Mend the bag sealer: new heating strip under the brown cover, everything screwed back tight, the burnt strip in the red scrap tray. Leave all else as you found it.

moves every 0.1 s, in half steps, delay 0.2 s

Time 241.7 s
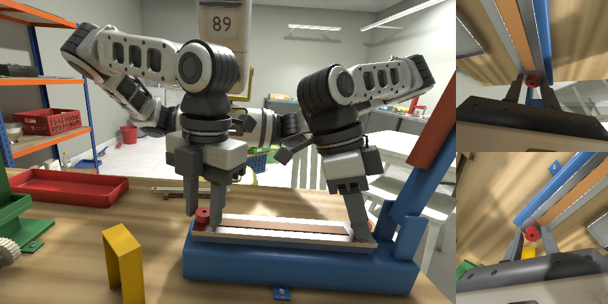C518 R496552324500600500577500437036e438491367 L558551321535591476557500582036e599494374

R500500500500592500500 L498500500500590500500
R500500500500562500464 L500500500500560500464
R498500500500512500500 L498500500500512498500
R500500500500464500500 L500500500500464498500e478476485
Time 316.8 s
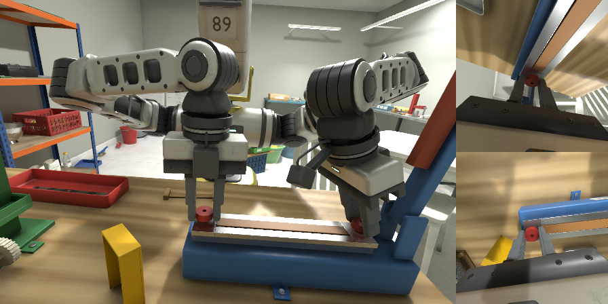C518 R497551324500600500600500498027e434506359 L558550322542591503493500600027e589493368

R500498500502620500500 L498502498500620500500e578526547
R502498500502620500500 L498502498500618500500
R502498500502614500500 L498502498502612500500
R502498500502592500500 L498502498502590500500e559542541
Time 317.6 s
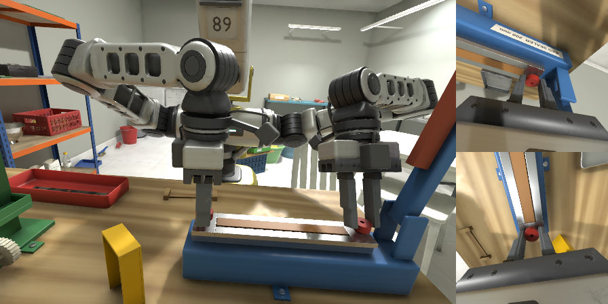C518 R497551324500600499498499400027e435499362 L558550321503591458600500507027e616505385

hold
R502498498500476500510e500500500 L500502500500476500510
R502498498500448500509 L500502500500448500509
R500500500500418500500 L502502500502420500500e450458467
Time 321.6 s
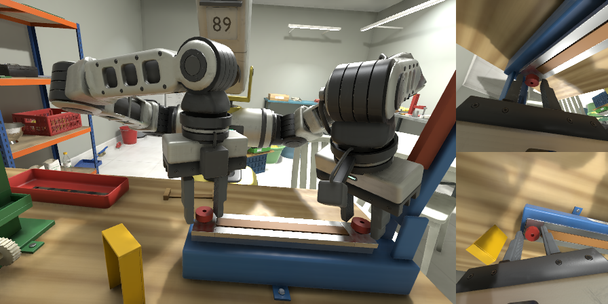C518 R497551324501600500589499545027e434508358 L558550322536591522448500585031e585495365

R500500500502604500500 L502502498500604500500e533488527
R500500500502616500500 L502502498500616500500
R500500500502620500500e505476509 L501502496500620500500
R500500500502622500500 L501502496500622500500
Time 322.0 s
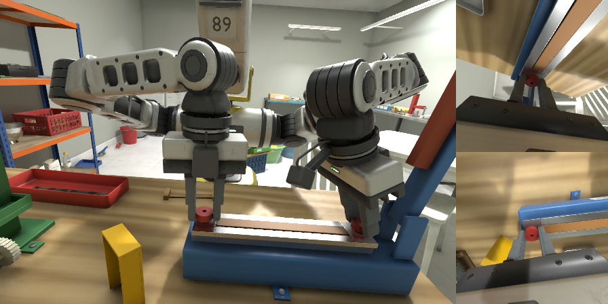C518 R497551324500600500600499498027e434507359 L558550322542591503493500600026e589493368

R502500500502622500500 L501502496500622500500
R502500500502618500500 L499502496500618500500e580538550
R502500500502612500500 L498502498500610500500
R502500500502592500500 L498502498500590500500
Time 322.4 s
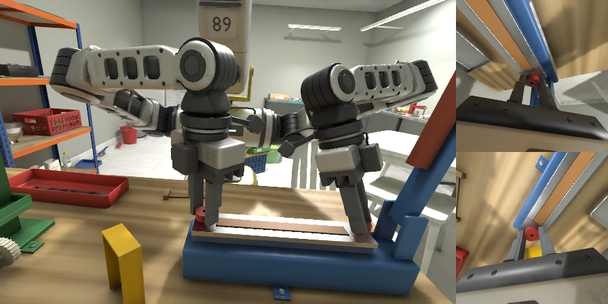C518 R497551324500600499561499421027e434502361 L558550322529591469574500567026e604497377

R502500500502562500510 L498502498500562500510
R502500498502512500500 L500502498500512500500
R502500498502464500500e502502498 L502502498502464500500e480478487
R500500500500424500500 L500500500502422500500
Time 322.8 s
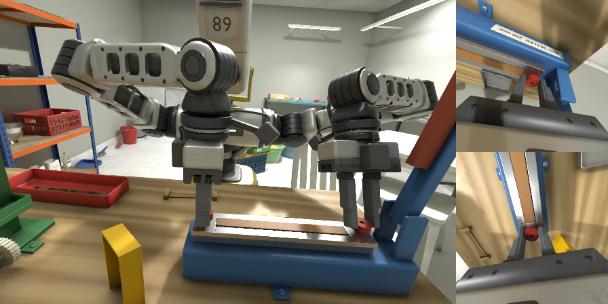C518 R497551324500600499499499400035e435499362 L558550322504590457600500508034e616505385

R498500500500398500500 L502498502500396500500
R498502500500384500500 L502500502500384500500e424456453
R500500500500380500500 L502500500500380500500
R500500500500378500500 L502498502498380500500
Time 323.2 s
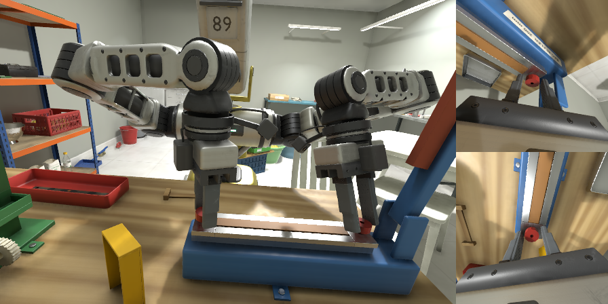C518 R497551324500600500546500411037e435501361 L558550322522591465585500553036e607499379

R500500500500378500500e497516494 L501502504500380500500e433488462
R500500500498382500500 L501502504500382500500
R500500500498388500500 L500498502498388500500
R500502500500408500500 L500500502500410500500
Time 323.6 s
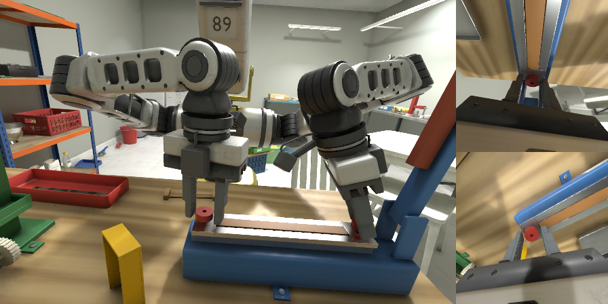C518 R497551324500600500598500480037e434506359 L558551322542591495512500599036e592493370

R500500500500438500463 L500500500500440500464
R500500500500488500500 L500500500500488498500
R500500500500536500500 L500500498498536500500e503490508
R500500500502578500500e501484506 L500500498498578500500
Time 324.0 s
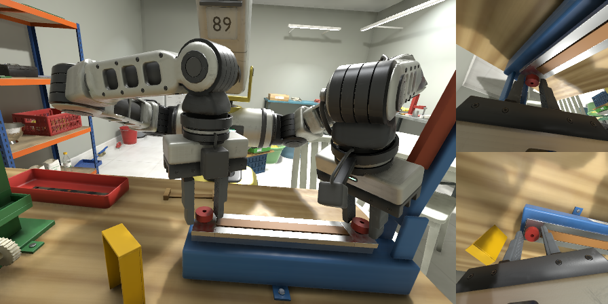C518 R497551324500600500590500545035e433509358 L558550322536591522448499585027e586495365

R500500500502602500500 L500500498498604500500
R500500500502616500500 L501500496500616500500
R500500500500620500500 L499500496500620500500
R500500500500622500500e503478510 L498500498500620500500e571514544
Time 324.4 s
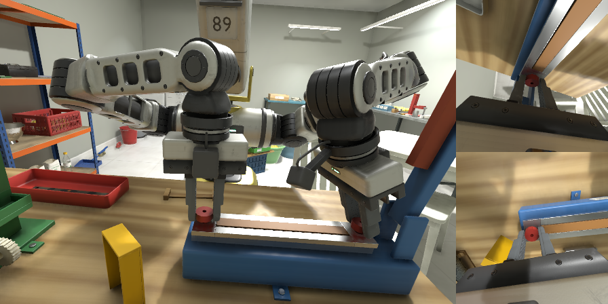C518 R497551324500600500600500498026e434506359 L558550322542591503494500600026e589493368

R500500500502622500500 L498500498500620500500
R502500500502618500500 L498500498500618500500
R502500500502612500500 L498500500502612500500e574544549
R502500500500592500500 L498500500500590500500
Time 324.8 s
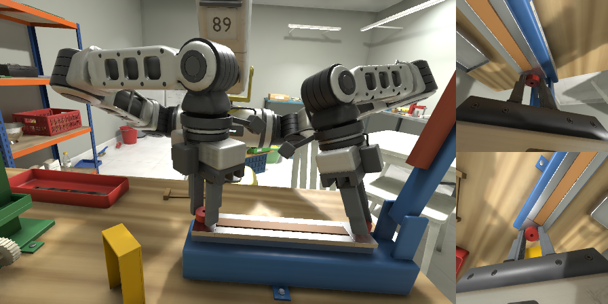C518 R497551324500600500561500421026e434503360 L558550322529590469574500568026e604497377

R502500500500566500500 L498500500500564500500
R502500498500536500500 L498500500500534500500
L500500500500512500500
hold
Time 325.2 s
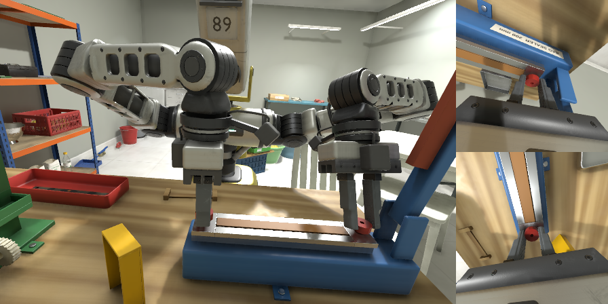C518 R497551324500600500498500400026e434499362 L558550321503590457600500507026e616505385

hold
R502500498500476500510e502500500 L500500500500478500510
R502500498500448500500 L502500500502450500500
R502500498500418500500 L502500500502420500500e452456467
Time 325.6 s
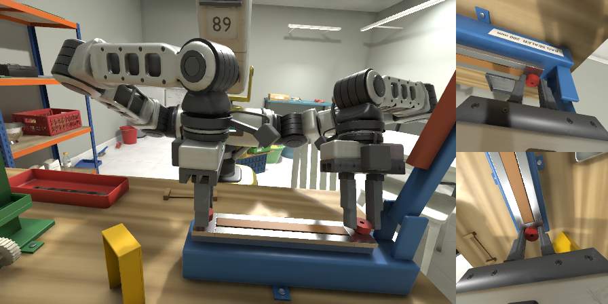C518 R497551324500600499492499400026e435499362 L558550321501590457600500502026e617506385

R498500500500396500500 L502500500500398500500
R498500500500384500500 L502500502498384500500
R500502500500380500500 L502502502500380500500e420466452
R500500500500380500500 L502500502500378500500
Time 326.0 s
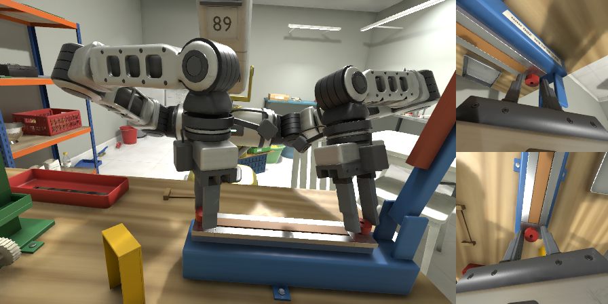C518 R497551324500600500546500411036e434501361 L558550321522591464585500553036e607498379

R498500500498380500500e497514495 L502498502500378500500
R500500500498382500500 L502502502500382500500
R502500500500386500500 L500500502498388500500e457504474
R500500500500408500500 L498500502498410500500
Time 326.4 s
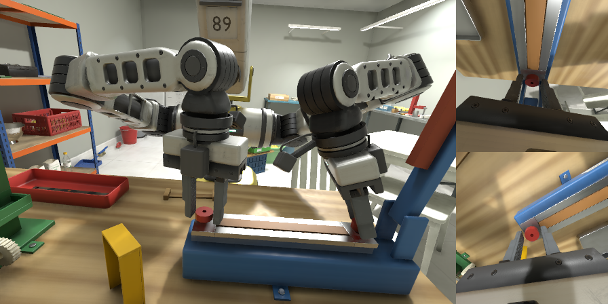C518 R497551324500600500598500479036e434506359 L558550322542591496511499599036e592494369

R500500500500438500464 L498500502500440500464
R500500500500488500500 L500500502500490500500
R500500500500536502500 L502500500500536500500
R500500500500578502500 L502502498500576500500
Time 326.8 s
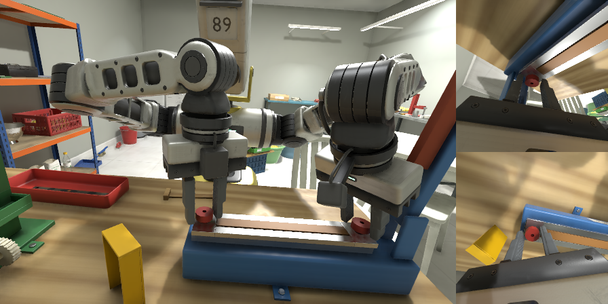C518 R497551324500600500589500545026e434509358 L558550322536591522448500585025e585495365

R500500500500604500500e499480508 L502502498500604500500e535488525
R500500500500616500500 L502502498500616500500
R500500500502620500500 L501502496500620500500
R500500500502620500500 L501502496500622500500e573516544
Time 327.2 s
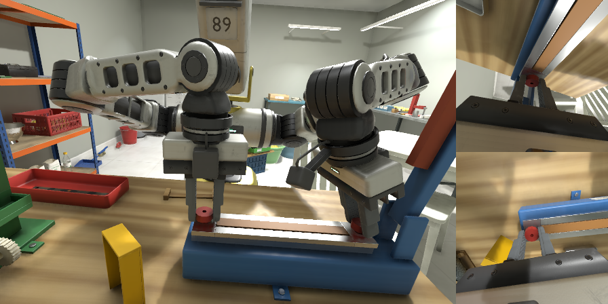C518 R497551324500600500600500498026e434507359 L558550322542591503493500600025e589494368

R500500500502620500500 L501502496500622500500
R502500500502618500500e505476511 L501502496500618500500
R502500500502614500500 L498502498500610500500
R502500500502592500500 L498502498500590500500
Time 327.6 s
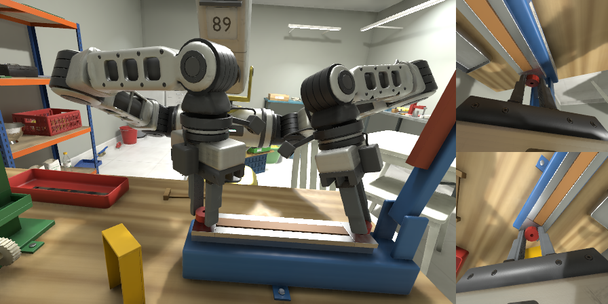C518 R497552324500600499562500421026e434503360 L558550322529591469574500567025e604497377

R502500500502562500510 L498502498500562500511
R502500498500512500500 L500502498500512500500e505502507
R500500498500464500500 L502500498500464500500
R498500500500424500500 L500498500500422500500
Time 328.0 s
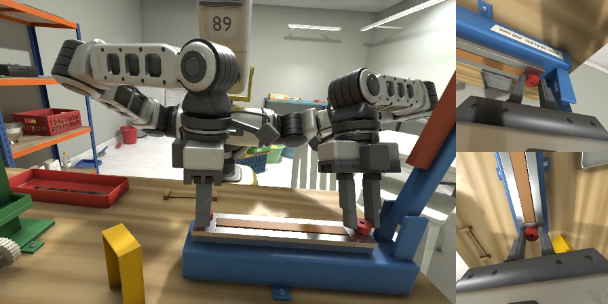C518 R497552324500600500499500400034e435499362 L558550322504590458600500508036e616505385

R498500500500398500500e497516494 L502500500502396500500e433454456
R500500500500384500500 L502500500500384500500
R500500500500380500500 L502498502498380500500
R500500500500378500500 L501500504500378500500e427478458
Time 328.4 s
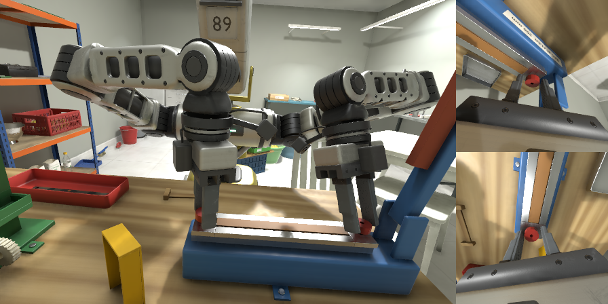C518 R497551324500600499546500411036e434502361 L558551321523591465585500553036e607499379

R500502500500378500500 L501502504500380500500
R500500500500382500500e499512494 L500500502500382500500
R500500500500388500500 L500500502500388500500
R500500500498408500500 L500500502498410500500
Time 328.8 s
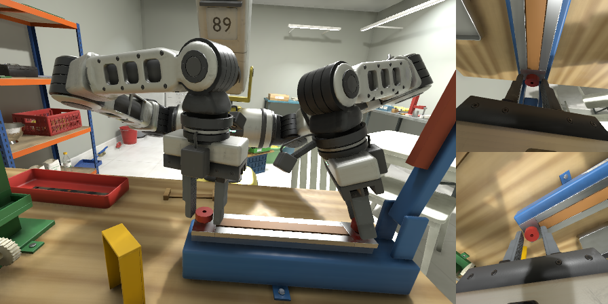C518 R497552324500600500598500480036e434506359 L558551322542591495512500599036e592494369

R500502500500438500464 L500500502498440500464
R500500500500488500500 L500500500500488500500
R500500500500536500500 L500500498500536500500e503492508
R500500500500578500500 L500500498500578500500
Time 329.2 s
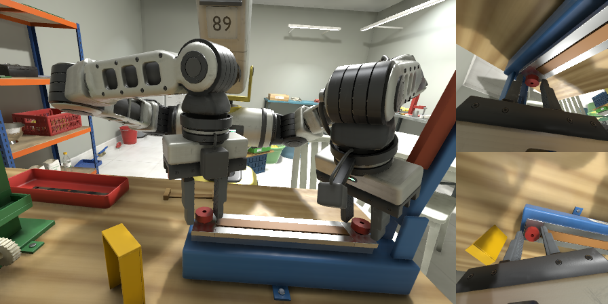C518 R497552324500600500590500545028e433509358 L558551322536591522448500585031e586495365

R500500500500604500500 L500502498500604500500
R500500500502616500500e503478508 L500502498500616500500e550496533
R500500500502620500500 L501502496500618500500
R500500500502620500500 L501502496500620502500
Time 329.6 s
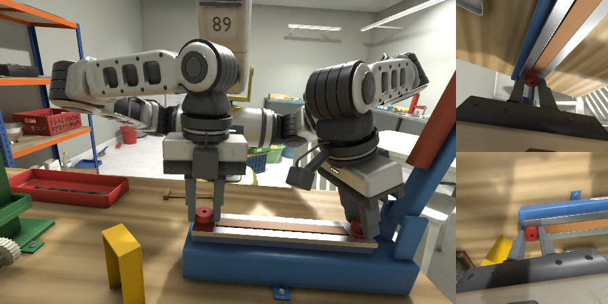C518 R497552324500600500600500498027e433507358 L558551322542591503494500600027e590494368

R500500500502620500500 L498502498500620502500e578526547
R500500500502620500500 L498502498500618500500
R502500500502614500500 L498502498500612500500
R502500500502590500500e509480509 L498502500500590500500
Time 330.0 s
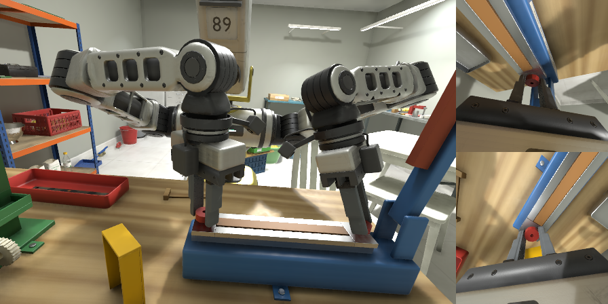C518 R497552324500600500562499421027e434503360 L558551322529591469574500568027e604497377

R502500500502562500510 L498502500500560500510
R502500498502512500509 L500502500502512500509
R500500498500464500500 L500502500502464500500e478476487
R498500500500424500500 L500500500500422500500
